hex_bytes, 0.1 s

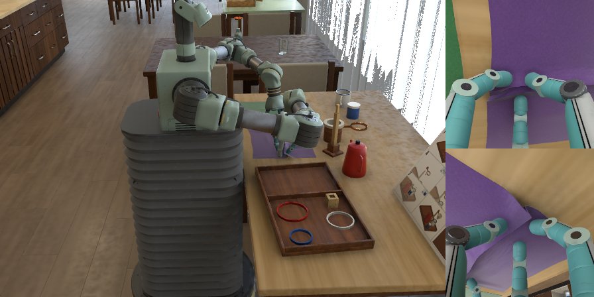R 220 866 1594, -13 98 17, -98 -10 -15, 29, tips 0 -25 146, 19 12 146, -17 10 146. L 231 866 1802, 15 97 -18, 60 -24 -76, 24, tips 0 16 147, 17 -9 146, -22 -11 146. Base. Camera 883, -1 47 88, 100 2 0

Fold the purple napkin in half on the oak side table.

8047FF802800800800D8680080E8057F37FA7FF8147F68028017F37FE800800800E208007ED8007F080780081080C7FA800800800
